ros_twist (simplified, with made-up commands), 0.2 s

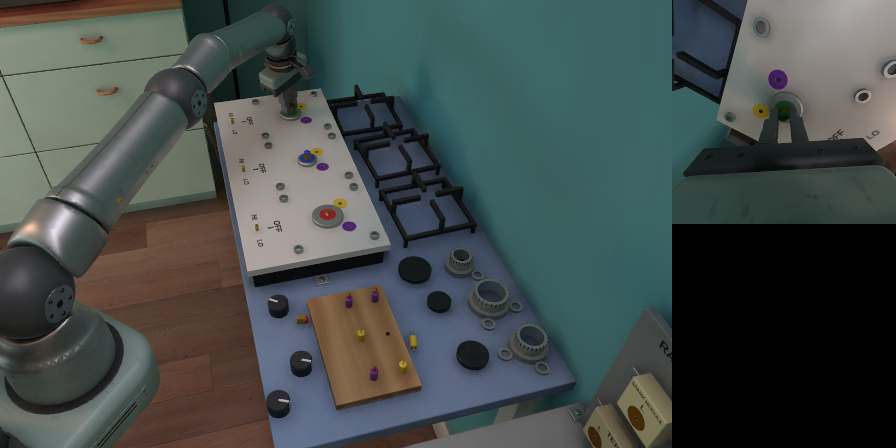R 810 96 87, 17 2 -99, -97 21 -16, 15. Base. Camera -192 -582 854, 63 35 -69, 48 -88 0

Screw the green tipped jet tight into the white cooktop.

twist: {linear: {x: 0.000, y: 0.000, z: 0.000}, angular: {x: 0.33, y: 0.04, z: -1.96}}
gripper: {position: 0.010}
cmd_vel: {linear: {x: 0.000, y: 0.000}, angular: {z: 0.00}}
